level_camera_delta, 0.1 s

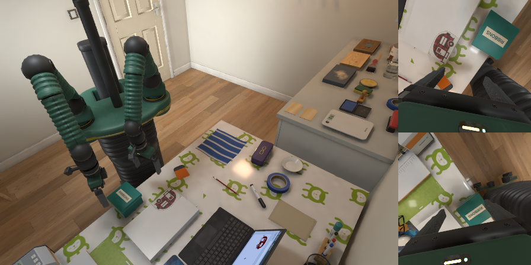R -469 844 575, -3 100 -1, -43 0 91, 110. L -300 856 718, 2 100 3, -91 0 40, 110. Base. Camera 1026, -4 67 74, 100 6 0

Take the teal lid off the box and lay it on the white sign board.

R495516497500481500500 L472510490500512500500 B500500500
